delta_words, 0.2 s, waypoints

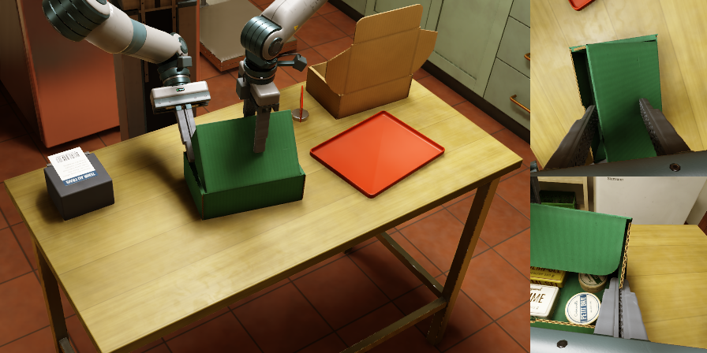R -100 1047 1259, 28 58 -77, -94 1 -33, 2. L 33 995 1273, -2 100 5, 35 5 -94, 62. Base. Camera 1148, 4 66 75, 100 -6 0

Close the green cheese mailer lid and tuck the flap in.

R right 0 tipaway 0 close 1 L left 2 away 1 tipaway 0 close 1 B500500500
